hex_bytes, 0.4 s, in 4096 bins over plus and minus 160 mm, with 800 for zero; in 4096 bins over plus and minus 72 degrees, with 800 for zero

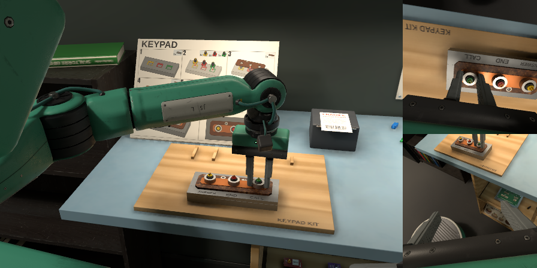R 221 339 323, -37 68 63, 88 4 48, 110. L 109 466 664, 0 100 0, -97 0 26, 25. Camera 523, -2 46 89, 100 3 0

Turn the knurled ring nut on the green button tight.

8008008008008008000007FD8028018077F8822AF0
